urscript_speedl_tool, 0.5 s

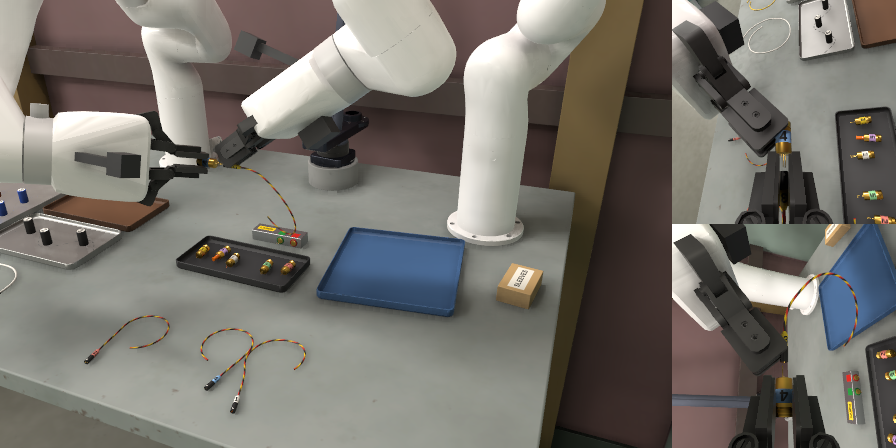R -190 265 692, 90 23 37, -12 95 -30, 11. L -124 251 699, -80 60 9, 34 32 89, 5. Camera 473, -1 46 89, 100 2 0

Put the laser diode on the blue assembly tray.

speedl(in_tool([0.000, 0.000, 0.000, 0.00, 0.00, 0.00]), a=5) # right
rq_move(255) # right
speedl(in_tool([0.007, 0.000, 0.009, 0.00, 0.00, 0.00]), a=5) # left
rq_move(255) # left
